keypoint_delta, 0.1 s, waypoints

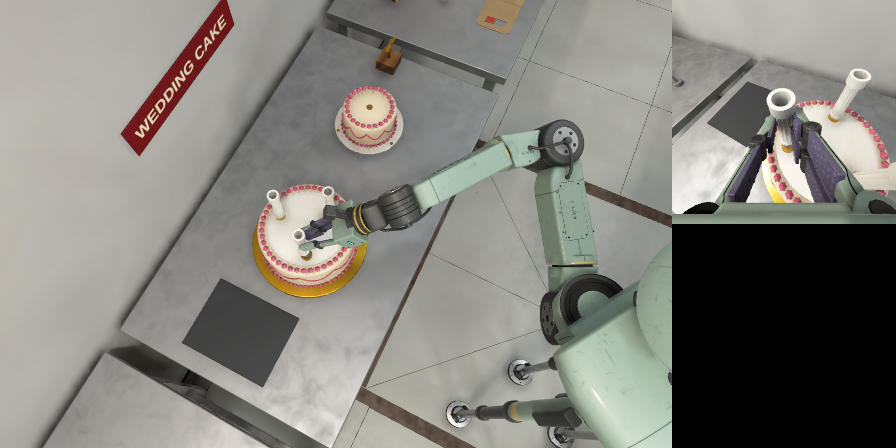R -108 1067 378, -79 60 -6, -2 7 100, 19. Base. Camera 2097, -4 93 36, 100 4 0

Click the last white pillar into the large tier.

R503524501499502518500500481 B500499500
